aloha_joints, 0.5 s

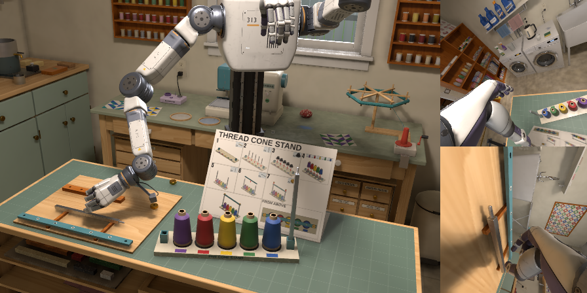R joints 15 47 -45 65 -14 -71 53, 419 -628 59, -40 -72 -57, 87 -48 0, 13, tips 15 27 124, 15 66 125, 7 44 74, -10 40 66, -21 39 60. L joints 111 2 -77 78 72 -98 73, 558 -96 635, 0 0 -100, -100 0 0, 96, tips 15 12 123, 21 -106 124, 4 -106 125, -13 -107 122, -28 -104 102. Torso joints 925. Base. Camera 1734 -420 840, -90 15 -40, 16 99 2
[1.937, 0.033, -1.347, 1.355, 1.249, -1.712, 1.269, 1.00, 0.015, 0.012, 0.123, 0.021, -0.106, 0.124, 0.004, -0.106, 0.125, -0.013, -0.107, 0.122, -0.028, -0.104, 0.102, 0.254, 0.825, -0.782, 1.126, -0.236, -1.232, 0.926, 0.14, 0.015, 0.027, 0.124, 0.015, 0.066, 0.125, 0.007, 0.044, 0.074, -0.010, 0.040, 0.066, -0.021, 0.039, 0.060, 0.925, 0.000, 0.000, 0.000]

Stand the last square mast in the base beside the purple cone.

[1.936, 0.032, -1.347, 1.354, 1.249, -1.711, 1.268, 1.00, 0.015, 0.012, 0.123, 0.021, -0.106, 0.124, 0.004, -0.106, 0.125, -0.013, -0.107, 0.122, -0.028, -0.104, 0.102, 0.270, 0.778, -0.793, 1.035, -0.268, -1.185, 0.952, 0.08, 0.015, 0.031, 0.124, 0.015, 0.062, 0.125, 0.006, 0.043, 0.073, -0.010, 0.040, 0.066, -0.021, 0.039, 0.060, 0.925, 0.000, 0.000, 0.000]
